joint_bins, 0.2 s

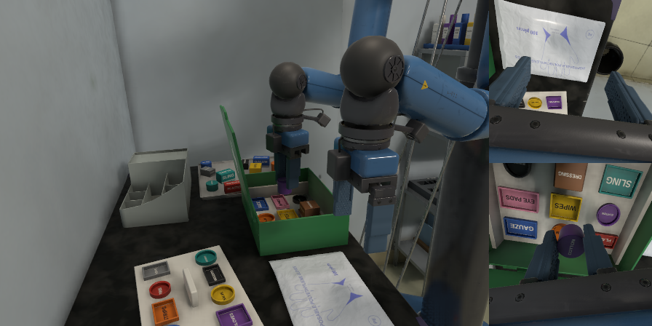R joints -37 4 100 -1 -104 17, 388 10 112, 1 -1 -100, -34 94 -1, 33. L joints 17 -8 123 0 -113 -17, 361 301 160, 2 1 -100, 0 100 1, 94. Torso joints 744. Base. Camera 581 717 432, -13 -93 -35, -99 16 -5

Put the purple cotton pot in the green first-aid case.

111 138 105 128 141 145 83 128 128 128 128 128 128 255 128 128 128 128
